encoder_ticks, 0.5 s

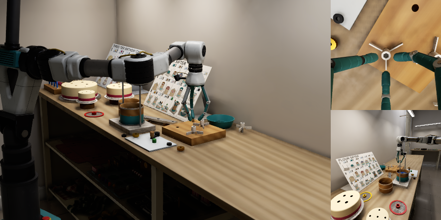R joints 111 81 -99 99 93 -94 29, 517 -568 105, 0 0 -100, 98 -19 0, 31, tips 0 -22 200, 19 11 200, -19 11 200. Torso joints 250. Base. Camera -1084 -1694 674, 75 60 -26, 63 -78 0
3315,2973,921,3178,3101,974,2377,31,0,-22,200,19,11,200,-19,11,200,250,0,0,2048

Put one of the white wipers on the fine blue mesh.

3308,2976,918,3184,3096,988,2381,31,0,-22,200,20,11,200,-19,11,200,250,0,0,2048
